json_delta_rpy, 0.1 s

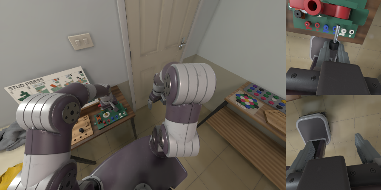R 276 -309 195, 0 0 -100, 0 -100 0, 94. L 422 -37 154, 10 0 -99, 1 -100 0, 20. Base. Camera 7 -41 742, 54 -33 -77, -52 -86 0

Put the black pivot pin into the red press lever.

{"left": {"position": {"x": 2.1, "y": -0.1, "z": 0.2}, "rotation": {"roll": 0.0, "pitch": -0.2, "yaw": -0.1}, "grip": 0.11}}
